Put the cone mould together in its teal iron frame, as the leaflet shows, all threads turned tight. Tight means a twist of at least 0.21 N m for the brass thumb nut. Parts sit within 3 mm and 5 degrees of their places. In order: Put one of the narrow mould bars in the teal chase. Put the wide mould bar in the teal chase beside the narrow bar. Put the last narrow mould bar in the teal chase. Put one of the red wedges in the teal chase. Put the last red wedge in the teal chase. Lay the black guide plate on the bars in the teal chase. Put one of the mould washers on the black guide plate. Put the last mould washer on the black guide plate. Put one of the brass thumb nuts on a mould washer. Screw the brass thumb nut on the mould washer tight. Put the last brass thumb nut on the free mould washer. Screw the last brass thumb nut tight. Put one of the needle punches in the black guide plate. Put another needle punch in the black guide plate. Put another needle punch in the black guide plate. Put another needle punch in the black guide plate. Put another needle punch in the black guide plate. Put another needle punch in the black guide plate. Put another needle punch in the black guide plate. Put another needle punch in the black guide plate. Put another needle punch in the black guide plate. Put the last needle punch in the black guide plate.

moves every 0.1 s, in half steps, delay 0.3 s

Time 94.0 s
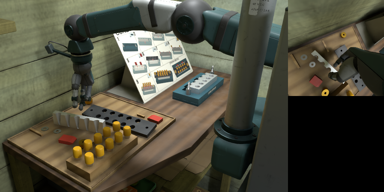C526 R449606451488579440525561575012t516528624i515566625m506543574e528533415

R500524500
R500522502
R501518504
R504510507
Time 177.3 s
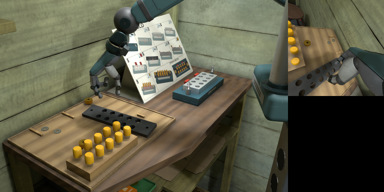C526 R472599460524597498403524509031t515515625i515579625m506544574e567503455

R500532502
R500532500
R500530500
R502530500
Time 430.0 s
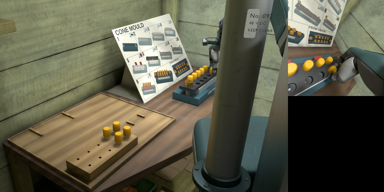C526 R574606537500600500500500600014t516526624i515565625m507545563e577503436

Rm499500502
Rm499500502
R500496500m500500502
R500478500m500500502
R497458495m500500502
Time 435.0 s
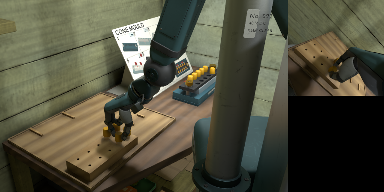C526 R483609418500600500415500553008t516530624i516562625m506544571e541477387

R514446518500506500500m500500497
R530454538500512500500
R547468563500520500500m500500497
R561484580500526500500
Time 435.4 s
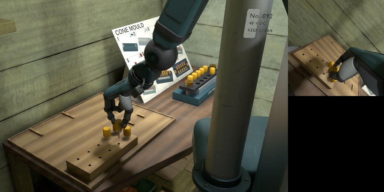C526 R484599419500600500415500553008t516530624i516562625m507544567e549472382

R569492589500530498500
R572494593500530498500m500501498
R572494595500530498500
R574494596500530498500
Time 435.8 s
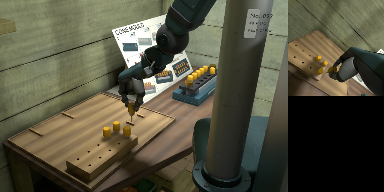C526 R494593432500600500425500566008t516530624i516562625m507544564e557470381

R574494596502528500500
R576494594502528500500
R576494594500526498500
R576492596500526498500
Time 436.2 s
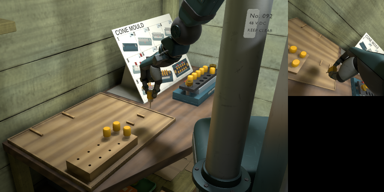C526 R508591450500600499440501580008t516530624i516562625m507545562e561470385

R576494596502524499500
R576494594502524499500
R577494592502522500500
R575494592502522500500
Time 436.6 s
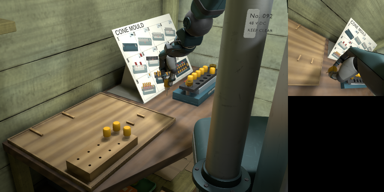C526 R522590469500600499457501590008t516530624i516562625m507545562e563471392

R575494592500520498500
R574494594500518498500
R575494592502518499500
R575494592502518500500
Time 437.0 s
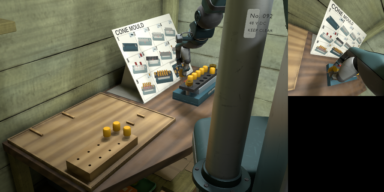C526 R536589488500600500472500596008t516530624i516562625m507545562e566474400

R575494592502518500500
R573494591502516500500
R573496589500514498500
R570500585500512498500
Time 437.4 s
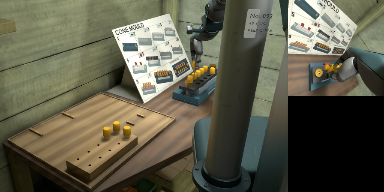C526 R550587507500600499485501599008t516530624i516562625m507545562e569479410

R557518569502510499500
R540534549502508500500
R521544524
R508540508
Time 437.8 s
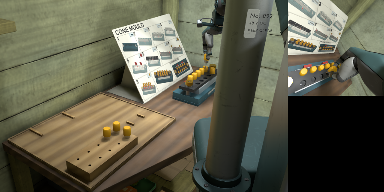C526 R564587526500600499494501600008t516530624i516562625m507545562e573487421

R502526500
hold
hold
hold
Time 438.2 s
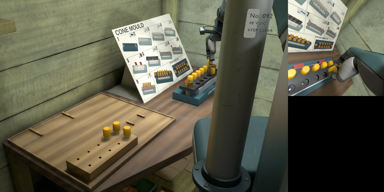C526 R568595530500600499497501600008t516530624i516562625m507545562e575493428

R502518499
R504536499502500499500
R502542499
R500534500
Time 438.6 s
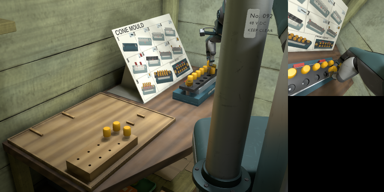C526 R568596530500600500497500600008t516530624i516562625m507545562e575494428

R500526500500500500500
R500522500
R500512500
hold
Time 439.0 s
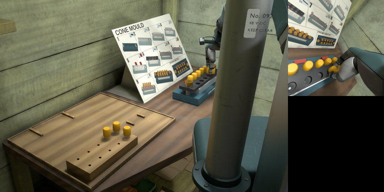C526 R568604530500600501497499600008t516530624i516562625m507545562e575497431

hold
Rt500506499i500495499
Rt500499500i500499500
Rt500498500i500502500
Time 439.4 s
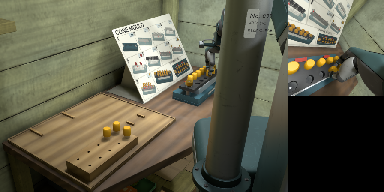C526 R568606530500600500497500600008t516530624i516562625m507545562e575498432

Rt500497500i500502500
Ri500502500
hold
Rt500499500i500501500m500499504
Ri500501500m500499506
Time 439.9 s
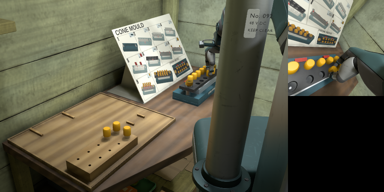C526 R568606530500600500497500600013t516527624i515565625m507545562e575498432

Ri500502500m500500507
hold
Rt500499500m500501504
R500488500t500498500i500501500
R500466500
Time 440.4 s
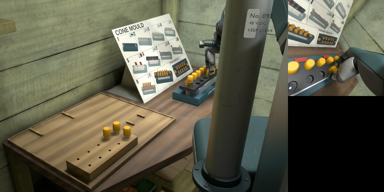C526 R568606530500600500497500600014t515527624i515567625m507544568e575498432

R489452487500498500500m499500502
R468454463500494500500
R446470440500490500500
R432488424500488500500m500499501
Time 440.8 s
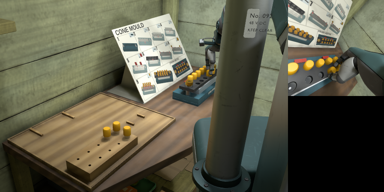C526 R568603530500600501497500600016t515525624i515568625m507545572e575497431

R423502416498484500500
R420508413498484500500m500499501
R420508413498482500500
R418508413498482500500
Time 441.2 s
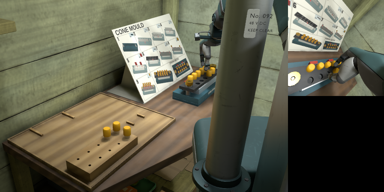C526 R559596519500600501490499600017t515525624i516569625m506544573e571488422

R418506413498480501500
R416506412498480501500
R416506412500478500500
R418508413500478500500
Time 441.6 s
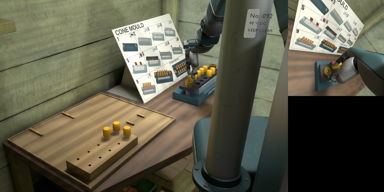C526 R543598501501600501477499597016t515525624i516569625m506543574e566482413

R418508413498478501500
R416508412498476501500
R415508410498474500500
R417506410500474500500
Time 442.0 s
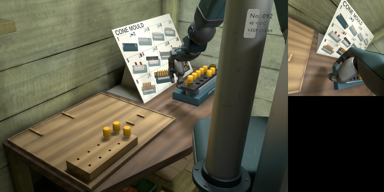C526 R527599482500600501463499593016t515525624i516569625m506543574e561478406

R417506410500474502500
R414506412500472502500
R415508410498472500500
R415508410498472500500
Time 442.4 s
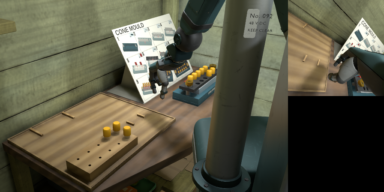C526 R511601464500600501446500584016t515525624i516569625m506543574e556476399

R417506408498472501500
R415506408500470502500
R418510413500472500500
R425516418498474500500
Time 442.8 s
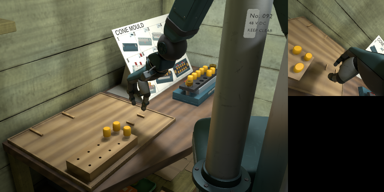C526 R495602446501600500431500572016t515525624i516569625m506543574e550475393

R443524437498482501500
R468534463500490502500
R487530487
R495516495
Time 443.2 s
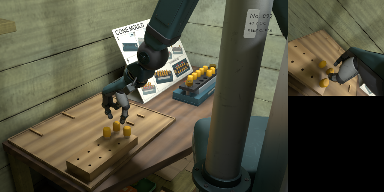C526 R479604429501600500418500557016t515525624i516569625m506543574e543477389

hold
hold
hold
hold
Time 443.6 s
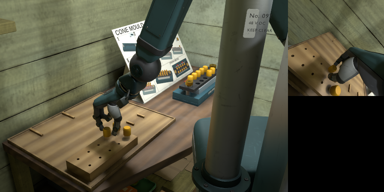C526 R475610424500600500415500553016t515525624i516569625m506543574e537480390

R500500500t500504500i500496500
hold
Rt500504500i500496500
Rt500504500i500495500
hold
Rt500499500i499500500
